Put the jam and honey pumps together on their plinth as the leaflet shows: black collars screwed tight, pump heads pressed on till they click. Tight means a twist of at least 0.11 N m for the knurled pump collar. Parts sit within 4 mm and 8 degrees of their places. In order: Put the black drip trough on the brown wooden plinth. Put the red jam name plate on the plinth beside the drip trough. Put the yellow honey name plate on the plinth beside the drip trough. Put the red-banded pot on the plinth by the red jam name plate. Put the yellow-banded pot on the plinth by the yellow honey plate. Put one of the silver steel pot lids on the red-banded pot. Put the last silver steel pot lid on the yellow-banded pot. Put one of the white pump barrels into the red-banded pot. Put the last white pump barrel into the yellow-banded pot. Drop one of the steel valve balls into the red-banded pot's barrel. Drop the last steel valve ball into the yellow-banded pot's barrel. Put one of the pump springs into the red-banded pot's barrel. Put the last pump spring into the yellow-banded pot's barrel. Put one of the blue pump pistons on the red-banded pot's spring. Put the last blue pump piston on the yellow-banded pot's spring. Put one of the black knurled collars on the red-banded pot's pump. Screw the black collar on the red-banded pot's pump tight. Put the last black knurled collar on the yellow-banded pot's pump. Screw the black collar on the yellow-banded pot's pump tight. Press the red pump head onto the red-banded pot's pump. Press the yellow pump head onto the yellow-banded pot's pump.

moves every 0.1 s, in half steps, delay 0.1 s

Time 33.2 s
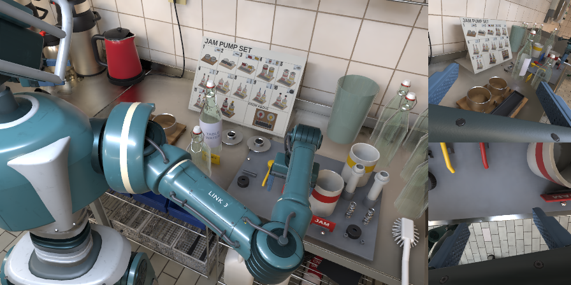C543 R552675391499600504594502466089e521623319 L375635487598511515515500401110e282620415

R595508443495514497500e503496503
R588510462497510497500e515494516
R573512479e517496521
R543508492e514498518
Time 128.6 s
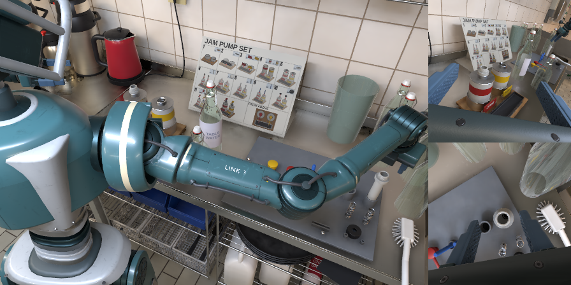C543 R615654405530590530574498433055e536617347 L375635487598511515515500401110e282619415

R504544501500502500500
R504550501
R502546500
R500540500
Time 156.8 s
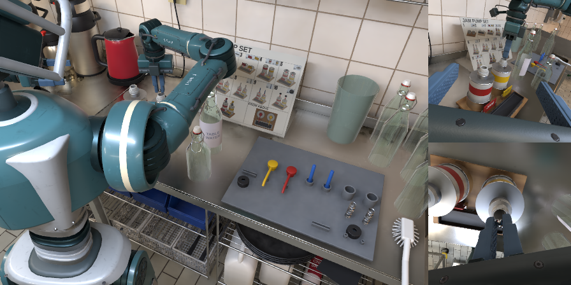C543 R446655491501600502600499501010e499594435 L375635487598511515515500401110e282619415

R501508502
R503516505
R501514504
R500506502
hold
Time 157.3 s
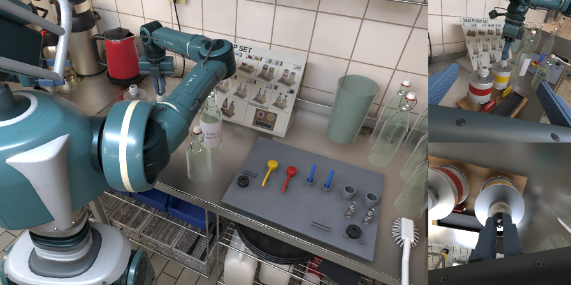C543 R446657491501600502600499501010e499595435 L375635487598511515515500401110e282619415

hold
R502500500500500500514
hold
R500500500
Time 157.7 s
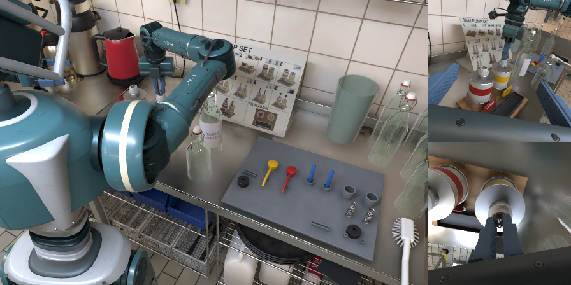C543 R447657491501600502600499501015e499595435 L375635487598511515515500401110e282619415

hold
hold
hold
R500468498500502500500
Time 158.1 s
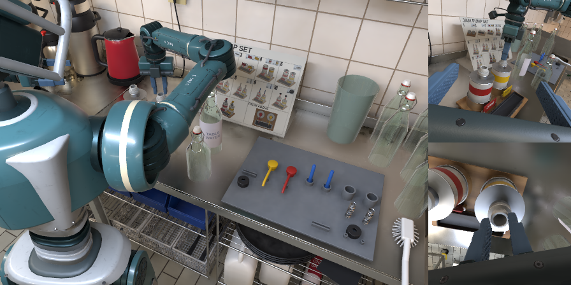C543 R446657491501600502600499501024e499595435 L375635487598511515515500401110e282619415

R507436489500504502500
R526418461499514504500
R547426427499526506500
R566442403498534508500
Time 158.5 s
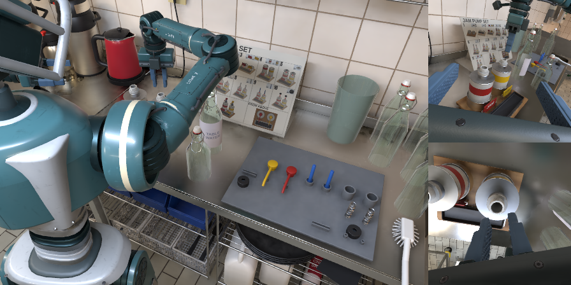C543 R450645486500600502600501494024e507589429 L374635487598510515515500401110e282619415

R575458391496538509500e599484403
R584472389496540509500
R589480390498536508500
R600494397501530504500
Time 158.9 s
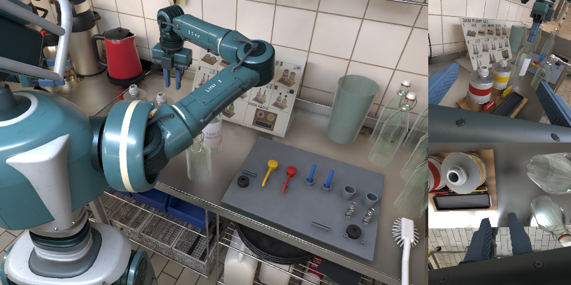C543 R467636464494600503594507467024e527589406 L375635487598510515515500401110e282619415

R608508407503524503504
R612524423504516501500
R609532437504510499503
R588530454503506497500
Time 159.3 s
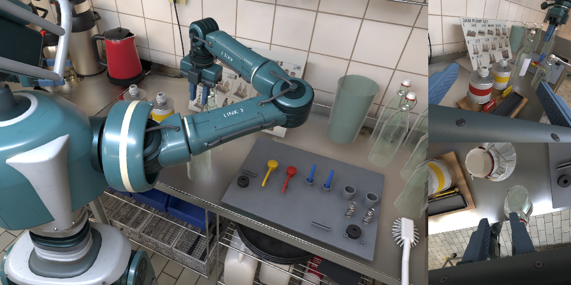C543 R489638447492599508588511454029e539599379 L375635487598510515515500401110e282619415

R566526469501502494500
R569528472501502494500
R587536464503506495505
R609542453503514495500
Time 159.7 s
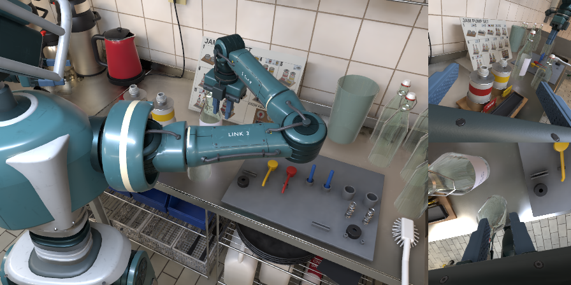C543 R503643441495599510587509452029e540604369 L375635487598510515515500401110e282619415

R621546446503520495500e486542408
R626546443501530494500e482540415
R621544444497538495503e482532434
R603536450495538495500
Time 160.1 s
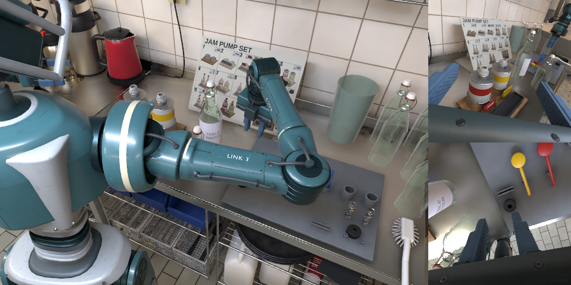C543 R531653429501599512577507437037e536614347 L375635487598511515515500401110e282619415

R583526459497536497500
R570520466497534497500
R570520466496536499500
R588524454494542500500e494506484
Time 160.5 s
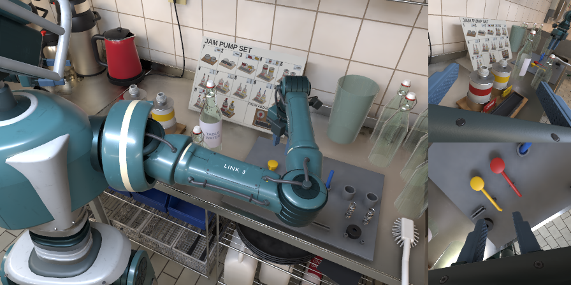C543 R549659421505600509559504419037e534615341 L375635487598511515515500401110e282619415

R608530440494548500503e495508488
R614530434494544500500e498502493
R606526438496536501500
R583520451498522501500
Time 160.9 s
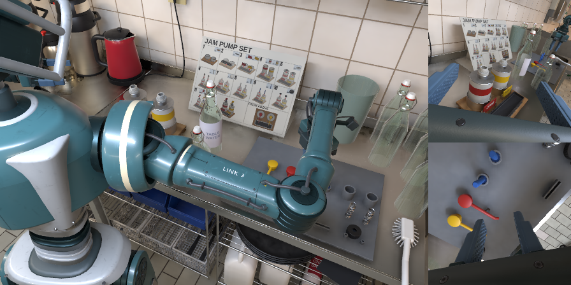C543 R571665409505600503531501405040e534615339 L375635487598511515515500401110e282619415

R561512464498512501500e500504506
R561514462498508501500
R574520453500508502500
R571526448500508500500
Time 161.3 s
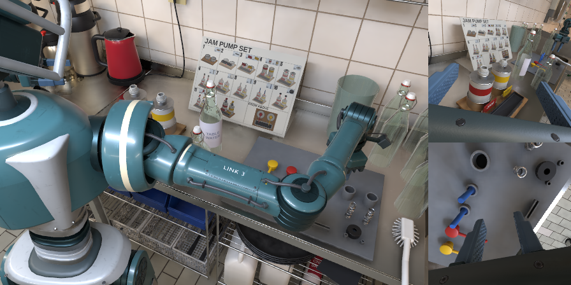C543 R586668400503600501521500402040e535615342 L375635487598511515515500401110e282619415

R557524454
R532514473499502498500
R511506490
hold
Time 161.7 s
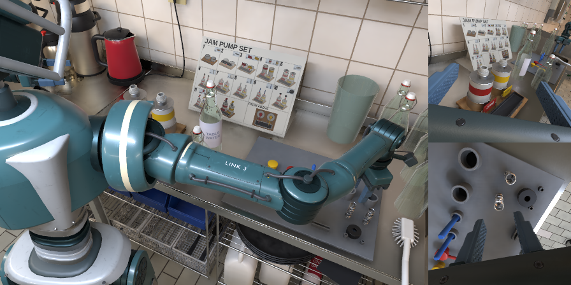C543 R596672392503600500518500402040e535614344 L375635487598511515515500401110e282619415

R500500502500500500500
hold
R500500500
R500504500
R502524500
